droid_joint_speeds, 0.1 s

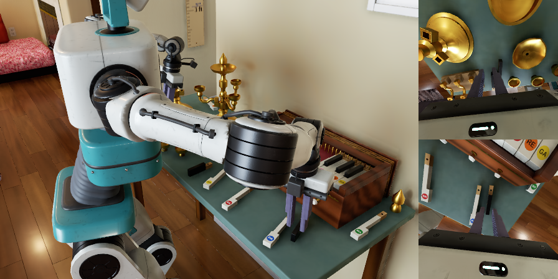R joints 103 63 -122 113 -93 64 11, 419 -295 51, 7 6 -100, 63 -78 0, 23. L joints 99 99 -112 128 -96 90 -138, 237 425 70, -19 3 -98, 20 -98 -7, 24. Torso joints 327. Base. Camera 27 -876 658, 25 84 -48, 96 -29 -2

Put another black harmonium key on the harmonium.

[-0.15, -0.08, -0.03, -0.08, -0.09, -0.13, 0.04, 0.82, 0.00, 0.00, 0.00, 0.00, 0.00, 0.00, 0.00, 0.81, 0.000, 0.000, 0.000, 0.00]
